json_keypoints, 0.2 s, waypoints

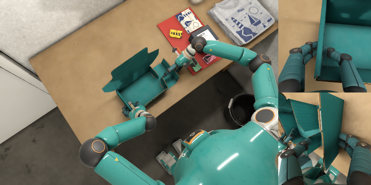R 493 -169 44, 1 67 -75, 0 -75 -67, 73, tips 0 -45 146, 12 46 147, -12 46 146. L 480 115 35, 60 3 -80, 4 -100 0, 4, tips 0 2 143, 12 -19 146, -12 -19 146. Base. Camera 289 200 1112, 20 -15 -97, -61 -79 0
{"right": {"points": [491.6, -249.2, 133.5, 492.9, -134.3, 75.2, 492.8, -204.0, 12.9], "thumb": [0.0, -44.8, 145.6], "index": [11.5, 45.7, 146.6], "middle": [-11.5, 45.8, 146.3]}, "left": {"points": [407.3, 112.2, 130.8, 480.0, 103.5, 35.0, 479.1, 127.3, 35.1], "thumb": [0.0, 1.7, 142.6], "index": [11.5, -19.0, 145.5], "middle": [-11.5, -19.5, 145.7]}, "base": [0.0, 0.0, 0.000]}

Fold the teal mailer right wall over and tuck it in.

{"right": {"points": [492.6, -249.7, 132.2, 493.9, -132.9, 78.5, 493.9, -198.8, 14.2], "thumb": [0.0, -45.0, 145.6], "index": [11.5, 43.7, 146.6], "middle": [-11.5, 44.9, 146.5]}, "left": {"points": [407.1, 112.7, 122.1, 478.3, 104.9, 25.3, 477.5, 124.9, 25.2], "thumb": [0.0, -9.0, 137.0], "index": [11.5, -6.0, 141.6], "middle": [-11.5, -4.9, 141.7]}, "base": [0.0, 0.1, 0.000]}
